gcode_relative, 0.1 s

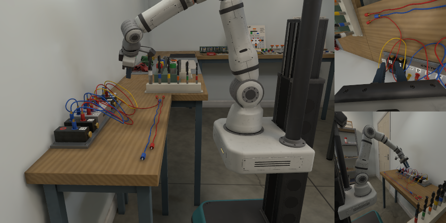R 540 -135 190, 16 -57 -81, 10 82 -56, 23. Base. Camera 397 1028 411, -2 -94 -33, -100 3 -2

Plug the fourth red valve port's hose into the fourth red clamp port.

G91 G1 X-8.2 Y-11.2 Z-0.4 A-1.0 B4.1 C4.2 S23.0
